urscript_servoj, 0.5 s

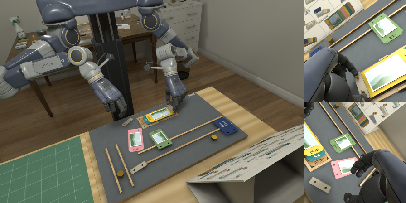R joints 56 75 -88 128 53 -74 47, 405 -117 123, 0 1 -100, 91 42 0, 41, tips 15 19 124, 23 75 125, 6 75 125, -10 40 66, -22 39 60. L joints 58 42 -90 123 20 -88 51, 422 125 55, -1 -9 -100, -100 1 1, 27, tips 15 -15 124, 15 -70 125, 6 -45 63, -10 -42 56, -22 -42 51. Torso joints 530. Base. Camera 955 -198 571, -73 31 -61, 44 90 -6
servoj([0.9838, 1.3057, -1.5380, 2.2270, 0.9199, -1.2934, 0.8162]) # right
rq_move(147) # right
set_thumb([0.015, 0.019, 0.124]) # right
set_index([0.023, 0.075, 0.125]) # right
set_middle([0.006, 0.075, 0.125]) # right
set_ring([-0.010, 0.040, 0.066]) # right
set_little([-0.022, 0.039, 0.060]) # right
servoj([1.0133, 0.7258, -1.5721, 2.1502, 0.3512, -1.5272, 0.8939]) # left
rq_move(183) # left
set_thumb([0.015, -0.015, 0.124]) # left
set_index([0.015, -0.070, 0.125]) # left
set_middle([0.006, -0.045, 0.063]) # left
set_ring([-0.010, -0.042, 0.056]) # left
set_little([-0.022, -0.042, 0.051]) # left
set_torso([0.530])
set_base([0.000, 0.000, 0.0000])

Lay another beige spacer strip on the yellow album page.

servoj([0.9896, 1.3063, -1.5385, 2.2196, 0.9328, -1.2787, 0.7890]) # right
rq_move(129) # right
set_thumb([0.015, 0.014, 0.124]) # right
set_index([0.023, 0.080, 0.125]) # right
set_middle([0.006, 0.080, 0.125]) # right
set_little([-0.021, 0.039, 0.059]) # right
servoj([1.0316, 0.7110, -1.6014, 2.1413, 0.3303, -1.5061, 0.8912]) # left
rq_move(224) # left
set_thumb([0.016, -0.027, 0.122]) # left
set_index([0.016, -0.058, 0.122]) # left
set_ring([-0.010, -0.043, 0.056]) # left
set_little([-0.021, -0.041, 0.052]) # left
set_base([0.000, 0.000, 0.0001])
